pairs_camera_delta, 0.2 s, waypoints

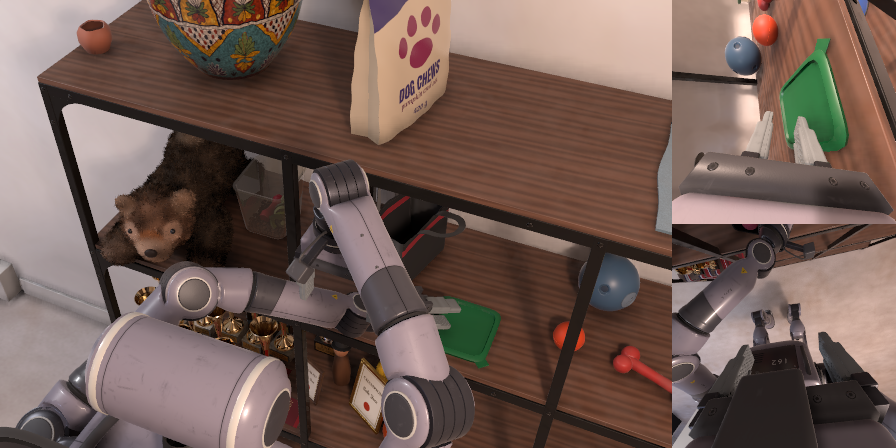R 5 108 1129, 1 74 68, 91 28 -31, 94. L 206 167 1459, 84 6 54, -38 78 50, 32. Camera 1151, -1 -74 -67

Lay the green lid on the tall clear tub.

L: position x=-1 y=+4 z=+3
